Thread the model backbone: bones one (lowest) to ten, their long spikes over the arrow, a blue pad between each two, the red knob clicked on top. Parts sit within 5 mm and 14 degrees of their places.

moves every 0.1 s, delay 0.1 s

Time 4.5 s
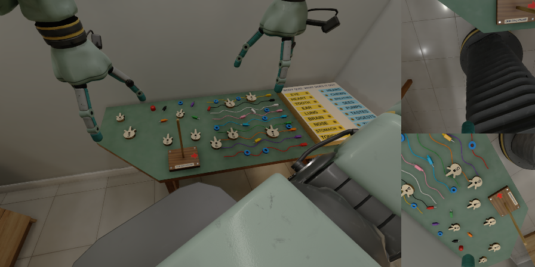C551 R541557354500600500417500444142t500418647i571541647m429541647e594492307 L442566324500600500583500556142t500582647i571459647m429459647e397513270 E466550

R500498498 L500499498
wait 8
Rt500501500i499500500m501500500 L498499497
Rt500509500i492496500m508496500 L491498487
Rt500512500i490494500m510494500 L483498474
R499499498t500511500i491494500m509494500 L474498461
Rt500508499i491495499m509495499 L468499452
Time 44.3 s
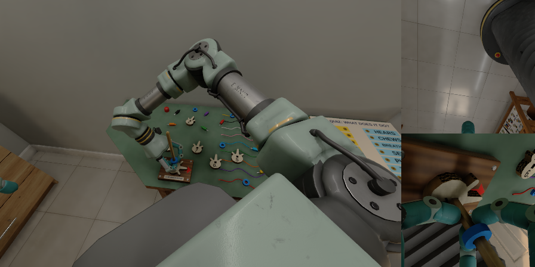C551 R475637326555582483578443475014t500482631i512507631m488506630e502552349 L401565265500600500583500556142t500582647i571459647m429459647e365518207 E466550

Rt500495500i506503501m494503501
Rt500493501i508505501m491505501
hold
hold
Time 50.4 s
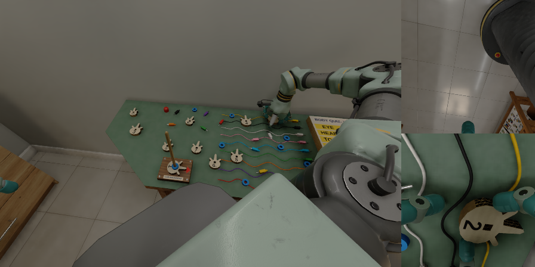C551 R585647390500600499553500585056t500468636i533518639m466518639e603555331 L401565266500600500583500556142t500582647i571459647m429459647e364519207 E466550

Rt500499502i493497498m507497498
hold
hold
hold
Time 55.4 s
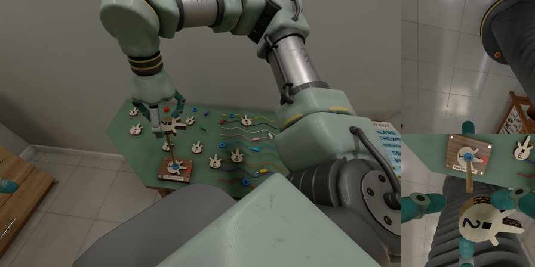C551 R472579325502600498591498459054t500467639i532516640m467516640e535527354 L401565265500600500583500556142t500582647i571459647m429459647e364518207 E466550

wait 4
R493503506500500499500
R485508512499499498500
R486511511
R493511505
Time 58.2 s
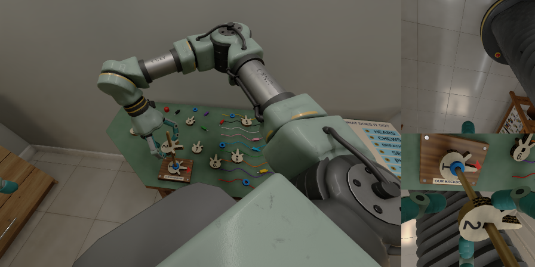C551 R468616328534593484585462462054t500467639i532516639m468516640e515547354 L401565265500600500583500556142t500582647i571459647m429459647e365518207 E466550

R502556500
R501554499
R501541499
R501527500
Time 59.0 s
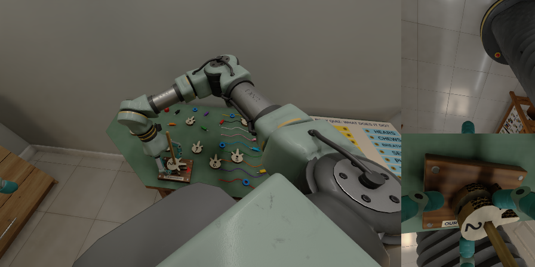C551 R468638328534593484585463462063t500461643i534520644m465520644e513562353 L401565265500600500583500556142t500582647i571459647m429459647e364518207 E466550

Rm496503503
Ri501501501
Rt500496501
Rt500495501
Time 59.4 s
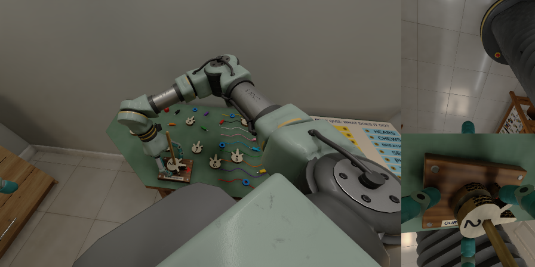C551 R468638329533593484585463462070t500459646i538522647m461523647e513562354 L401565265500600500583500556142t500582647i571459647m429459647e364518207 E466550

Rt500494501
Rt500494501
Rt500493501
hold
Rt500493501
R500498500t500493501
R495488504500499500500t500492501
R488475508499496501500
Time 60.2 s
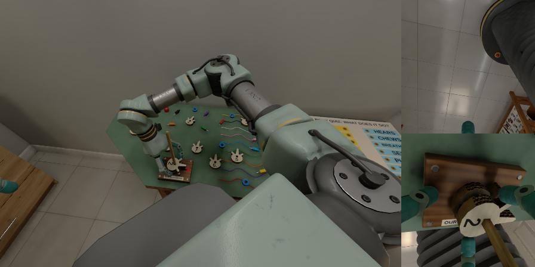C551 R467637329533593485585463463074t500453647i538522647m461523647e513561354 L401565265500600500583500556142t500582647i571459647m429459647e364519207 E466550

R484466513498490503500t500499500
R483463516496484505500t500504500
R486465521496481506500
R488467526496480507500t500502500i502501500m499500500
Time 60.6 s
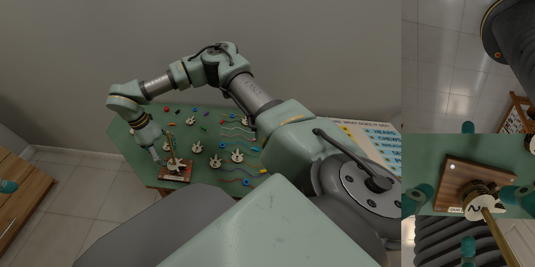C551 R461625335531594486592466479074t500454647i538522647m461523647e510551353 L401565265500600500583500556142t500582647i571459647m429459647e365518207 E466550

R491471531496479507500
R494475535496479507500
R498480538497478506500
R501485540497479506500
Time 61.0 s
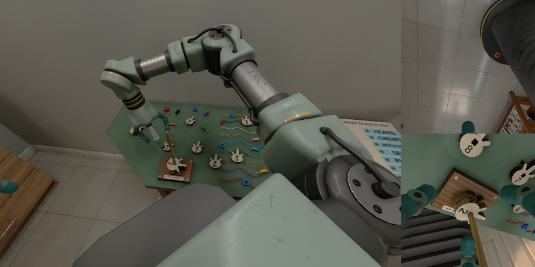C551 R458616347526596489596474505075t500454647i540523647m461522647e511543353 L401565265500600500583500556142t500582647i571459647m429459647e365518207 E466550

R504490542498478506500
R507495542498478506500
R509499542498478506500
R511502541498478506500
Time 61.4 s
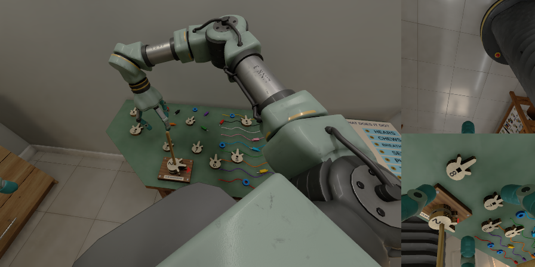C551 R460614362522597493593481532075t500454647i540523647m461522647e514540353 L401565265500600500583500556142t500582647i571459647m429459647e364518207 E466550

R513504541498478506500
R515506540499478505500
R517508539499478505500
R518510538500478505500
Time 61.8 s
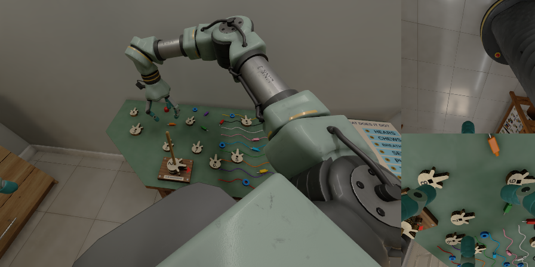C551 R464616377517598495582488557075t500454647i540523647m461522647e518542355 L401565265500600500583500556142t500582647i571459647m429459647e364518207 E466550

R520512537500478505500
R521513536500478505500
R522514535500478504500
R523515533500478504500
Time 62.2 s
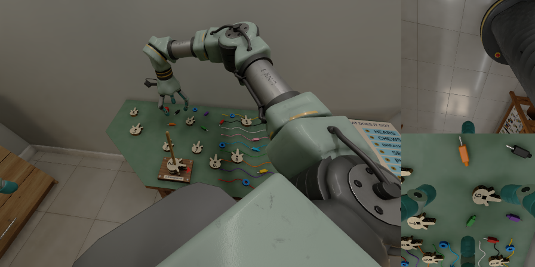C551 R471621391512599499563493577075t500454647i540523647m461522647e523545356 L401565265500600500583500556142t500582647i571459647m429459647e364518207 E466550

R524515532501478504500
R526516531501478504500
R527517529502478504500
R529518527502478504500
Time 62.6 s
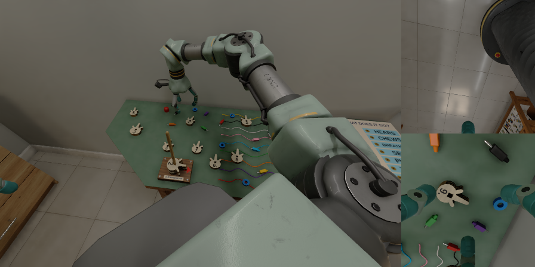C551 R480628403507600502540495591075t500454647i540523647m461522647e527550357 L401565265500600500583500556142t500582647i571459647m429459647e364518207 E466550

R530518524502478503500
R532518521502478503500
R530516516502480502500
R527512511502484502500
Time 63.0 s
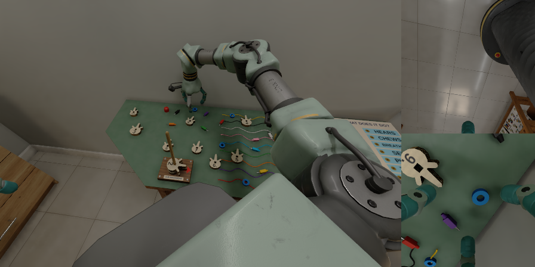C551 R490635411503600505514495599075t500454647i540523647m461522647e534555357 L401565265500600500583500556142t500582647i571459647m429459647e364518207 E466550

R517507505501490501500
hold
hold
hold
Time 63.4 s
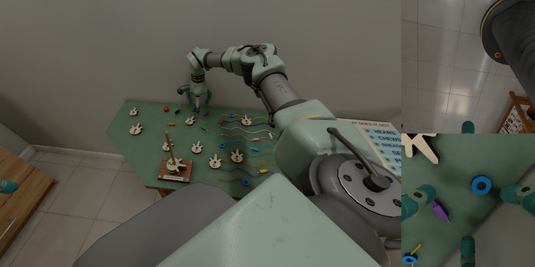C551 R494637413501600506505494600075t500454647i540523647m461522647e537557357 L401565265500600500583500556142t500582647i571459647m429459647e364518207 E466550

R499506498
R498514497
R498520497
R499519498
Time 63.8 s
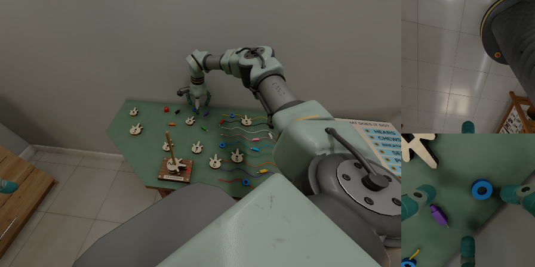C551 R494641413501600506505494600075t500454647i540523647m461522647e536559357 L401565265500600500583500556142t500582647i571459647m429459647e364518207 E466550

R500515499
R501509498
R501504498
hold
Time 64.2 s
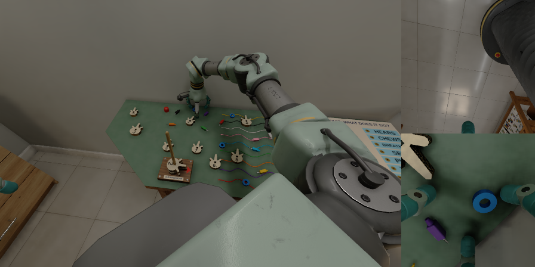C551 R494646413501600506506494600075t500455647i540523647m461522647e535562357 L401565265500600500583500556142t500582647i571459647m429459647e364518207 E466550

hold
Rt500501500i499499500m501500500
Rt500504499i495497499m505497499
R501501499t500508498i491495498m509495498
R501502499t500510498i489493498m511494498
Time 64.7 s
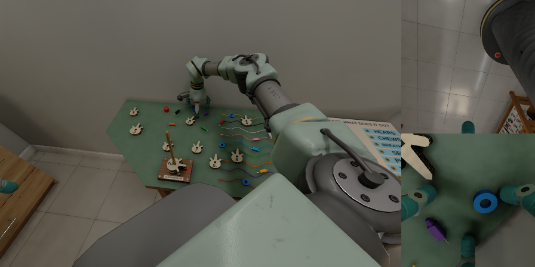C551 R493646413501600506505494600070t500456646i537522646m463521646e534563357 L401565265500600500583500556142t500582647i571459647m429459647e364518207 E466550

R501503499t500506498i494496499m506497498
R501503499t500506498i494497499m506497498
R501504500t500502499i499500499m501500499
R501505500t500504498i497498498m503498498
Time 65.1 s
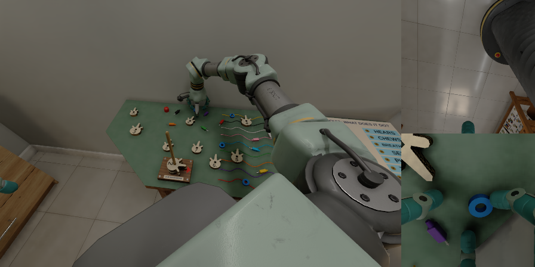C551 R493647413501600505505494600051t500464644i528516645m472516644e534563357 L401565265500600500583500556142t500582647i571459647m429459647e364518207 E466550

R502505500t500501499i501500499m499500499
R502506500t500503498i498499498m502499498
R502507501t500501499i501501499m499501499
R502508501t500504499i498499498m502499498
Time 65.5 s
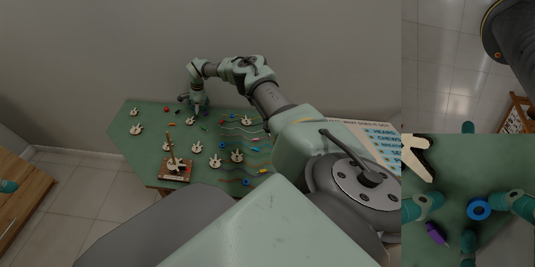C551 R493647413501600505506495600049t500464642i527516643m473515642e533564357 L401565266500600500583500556142t500582647i571459647m429459647e364519208 E466550

R502508501t500502500i501500499m499500499
R502508501t500504499i498499498m502499498
R502508501502500500500t500504499i498499498m502499498
Rt500505499
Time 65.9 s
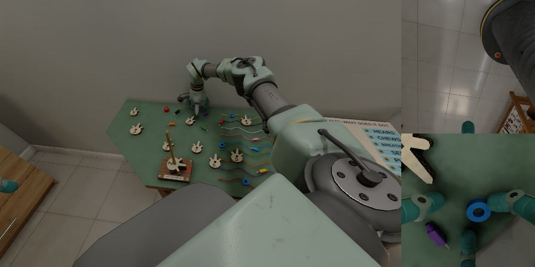C550 R493648413501600504505495600047t500465640i526515641m474515640e532565357 L401565266500600500583500556142t500582647i571459647m429459647e364519208 E466550

R502507502t500504499i498499498
Rm501499498
Rt500502499
Ri499499498m501499498
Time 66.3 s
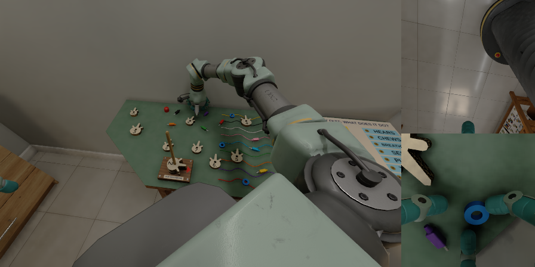C551 R493648413500600505505495600041t500470637i524514639m476514638e533565357 L401565266500600500583500556142t500582647i571459647m429459647e364519208 E466550

Rt500501499i499499497m501499498
Rt500501499i498499497m502499497
Rt500508495i493497492m506496493
Rt500502498i501501497m498501497
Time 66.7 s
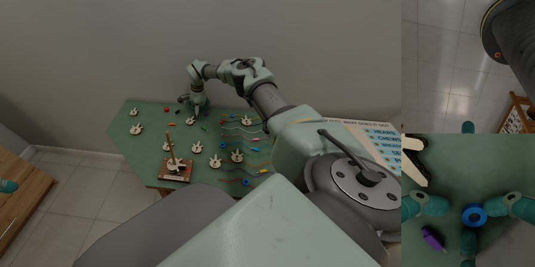C551 R493649413501600506505494600036t500471634i522512635m478512635e533565357 L401565266500600500583500556142t500582647i571459647m429459647e364518207 E466550

Rm497502499
Rt500497500
hold
Rt500501500i499499500m502499500
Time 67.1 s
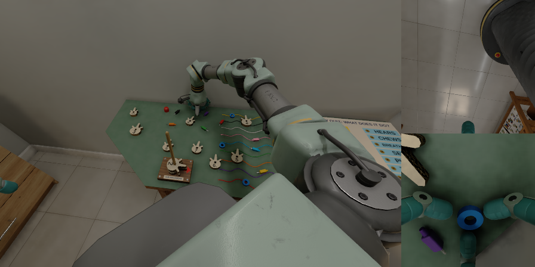C551 R494650413501600506505494600036t500474632i522513633m477513633e533565356 L401565265500600500583500556142t500582647i571459647m429459647e364518207 E466550

Rt500502500i498498499m502499499
R501498498t500504499i495497497m505497497
Rt500505498i493496496m506496496
Rt500505498m506497497
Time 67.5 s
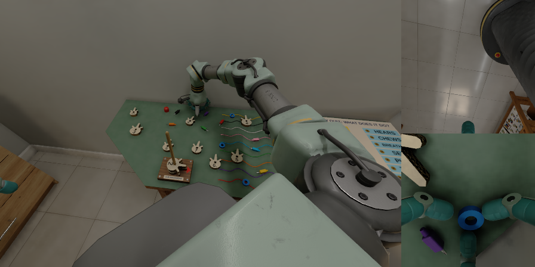C551 R494650413501600506505494600028t500477631i519511630m481511630e534565356 L401565265500600500583500556142t500582647i571459647m429459647e364518207 E466550

Rt500498501i502501502m498501502
Rt500497502i502502503m498502503
Rt500500501i499500501m501500501
Rt500500501i501501501m499501501
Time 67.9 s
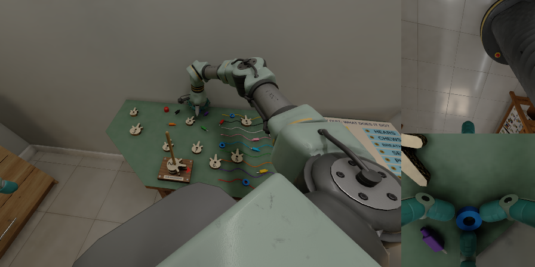C551 R494650413501600506505494600027t500477632i518511632m482511632e534565356 L401565265500600500583500556142t500582647i571459647m429459647e364518207 E466550

Rt500503499i498498499m502499499
R501499498t500501501i501500501m499500501
R500499495497500500500m500500501
R500499491494500501500
R499499490494500501500
hold
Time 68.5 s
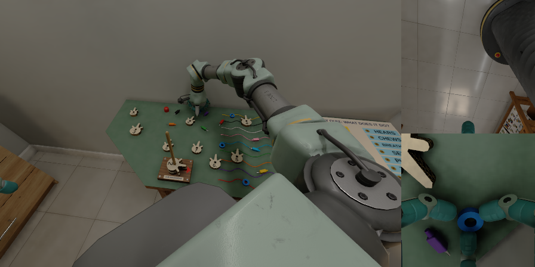C551 R494650411500600501506499600027t500478633i518510632m481511632e533566356 L401565265500600500583500556142t500582647i571459647m429459647e364518207 E466550

hold
Rt500502500i499499500m501499500
Rt500505500i496498500m504497500
hold
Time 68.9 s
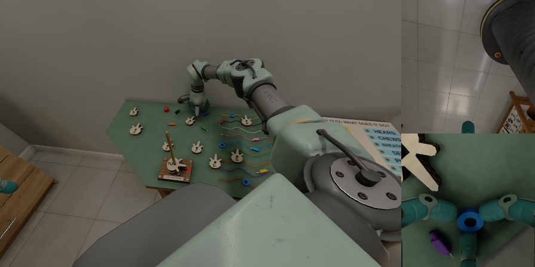C551 R493650410500600500506500600024t500480633i517510632m482510633e532566356 L401565265500600500583500556142t500582647i571459647m429459647e364518207 E466550

Rt500504500i496498500m504498500
Rt500500499i498499499m502499499
Rt500502497i495497496m505497496
Rt500504496i493496494m508496494
Ri493496495m507496495
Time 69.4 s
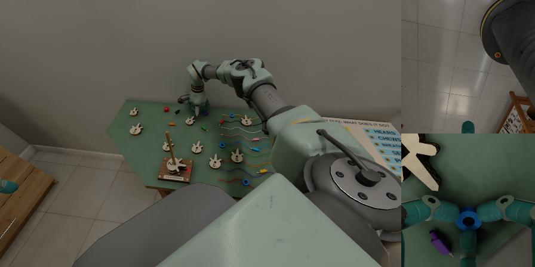C551 R493650410500600500505500600020t500481632i516509632m484509632e532566356 L401565265500600500583500556142t500582647i571459647m429459647e364518207 E466550

Rt500504498
Ri494497497m506497497
hold
hold
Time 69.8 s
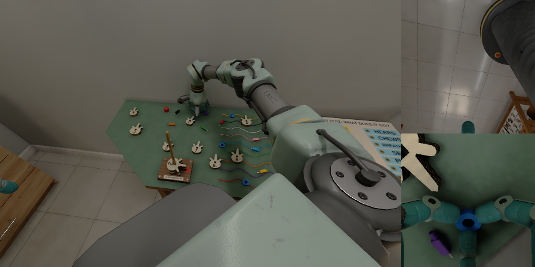C551 R493650410500600500505500600019t500482631i515508631m485509631e532566356 L401565265500600500583500556142t500582647i571459647m429459647e364518207 E466550

R500484497
R500469494t500503499i496498498m504497498
R498452487t500502499m504498498
R497445480
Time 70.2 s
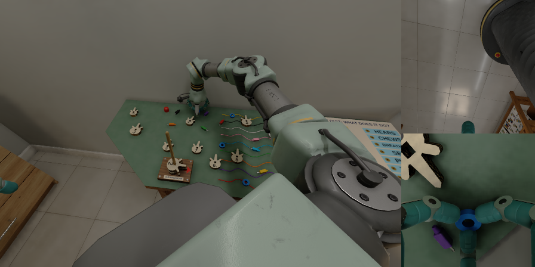C551 R493644409500600500505500600018t500482632i515508632m485509632e537559357 L401565265500600500583500556142t500582647i571459647m429459647e364518207 E466550

R494442473i497499498m503498498
R493444468
R492447463499501500500
R491450461499503500500
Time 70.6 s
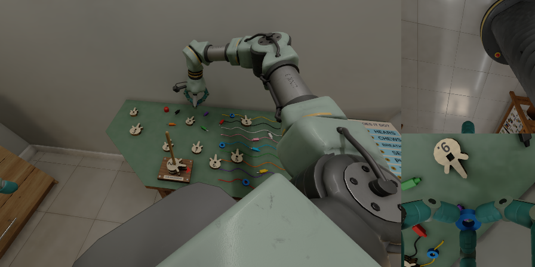C551 R491624400500600501506499600019t500482632i515508632m485509632e546545357 L401565265500600500583500556142t500582647i571459647m429459647e364518207 E466550

R491452458499505500500
R490454455499507500500
R489457453499508500500
R488459451499508500500
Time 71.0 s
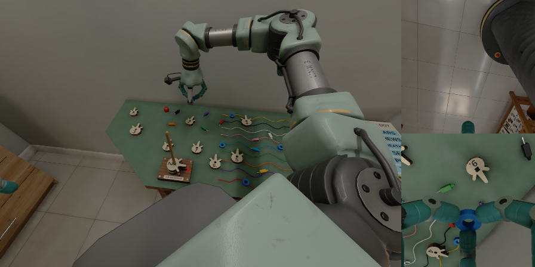C551 R487607385500600501512499599019t500482632i515508632m485509632e551535355 L401565265500600500583500556142t500582647i571459647m429459647e364518207 E466550

R488461450499508499500t500501499
R488463448499507499500
R487467446499507500500
R487469445500508500500
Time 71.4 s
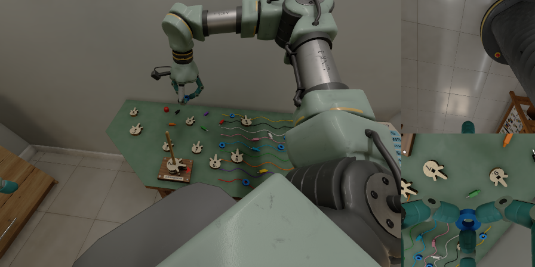C551 R483593367500600500522500598019t500482632i515508631m484508632e551527353 L401565265500600500583500556142t500582647i571459647m429459647e364518207 E466550

R487473443500508500500
R487476442499508500500
R486480441499508500500
R486484441499508500500
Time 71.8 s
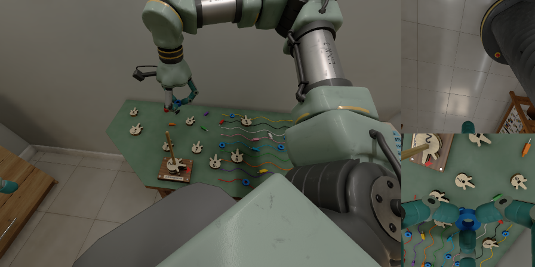C551 R477584347500600501531499595019t500482632i515508631m484508632e547521352 L401565265500600500583500556142t500582647i571459647m429459647e364518207 E466550

R488489447499507500500
R490493455499505500500
R495496472499503500500
R498498487
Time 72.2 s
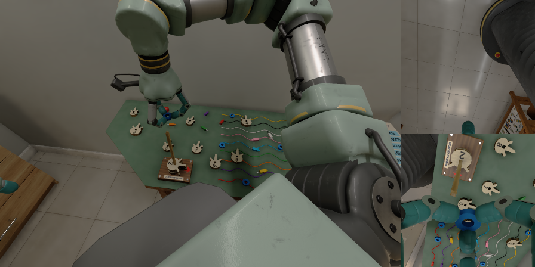C551 R473580329500600500539500592019t500482632i515508631m484508632e539519352 L401565266500600500583500556142t500582647i571459647m429459647e364518207 E466550

hold
hold
Ri498498499m502498499
hold
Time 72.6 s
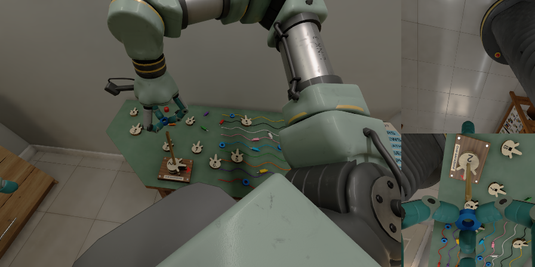C551 R473580327500600500539500592019t500482632i515508631m484508632e538519352 L401565265500600500583500556142t500582647i571459647m429459647e364518207 E466550

hold
hold
R502500500
hold
hold
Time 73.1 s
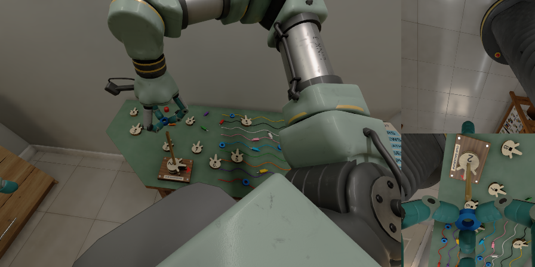C551 R473580327500600500539500592020t500481632i515508632m484508632e539519352 L401565265500600500583500556142t500582647i571459647m429459647e364518207 E466550

hold
R500507499
R500515499
R501520499
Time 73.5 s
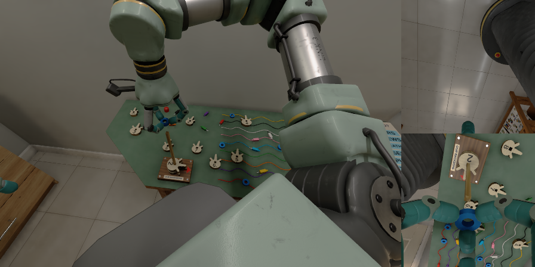C551 R473583327500600500540500592020t500481632i515508632m484508632e538521352 L401565265500600500583500556142t500582647i571459647m429459647e364518207 E466550

R501518499
R501513499
R501509499
R501506499501500501500
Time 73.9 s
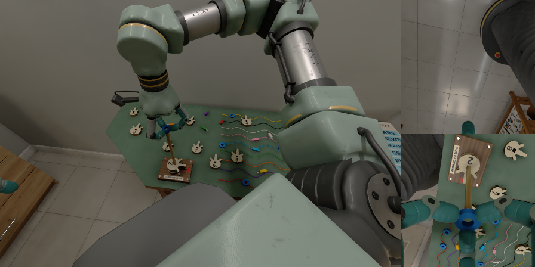C551 R473589327500600500539500592020t500481632i515508632m484508632e537524353 L401565265500600500583500556142t500582647i571459647m429459647e364518207 E466550

R501505499
R501503499
R501503500
R501503500
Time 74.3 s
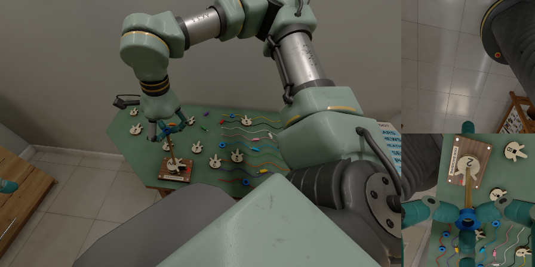C551 R473591327500600500539500592020t500481632i515508632m484508632e537525354 L401565265500600500583500556142t500582647i571459647m429459647e364518207 E466550

R501504500
R501504499
R501506499
R501507499502500499500
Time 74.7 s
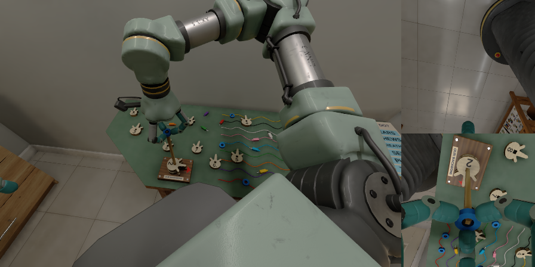C551 R473593327500600500539500592020t500481632i516508632m484508632e537526354 L401565265500600500583500556142t500582647i571459647m429459647e364518207 E466550

R501509499506500497500
R501511498512500495500
R500512498516500493500
R500513498519500492500
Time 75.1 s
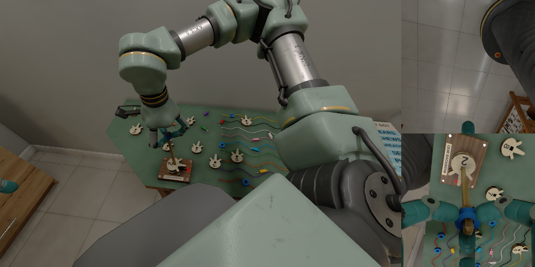C551 R473597327505599512539487591020t500481632i516508632m484508632e530525353 L401565265500600500583500556142t500582647i571459647m429459647e364518207 E466550

R500513498520500491500
R501513499521500491500t500502500m504498498
R501514499521500491500
R501515499521500492500
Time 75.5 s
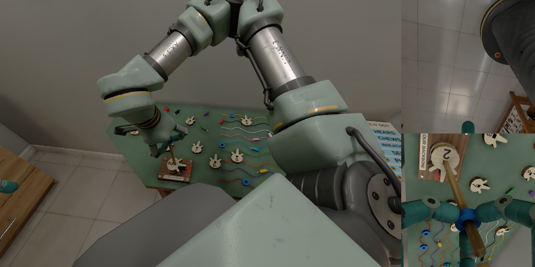C551 R473601328515593534537463585020t500482632i516508632m483509632e517521350 L401565265500600500583500556142t500582647i571459647m429459647e364518207 E466550

R501517499519500492500
R502532500513500495500m504496497
R502549500
R502562500
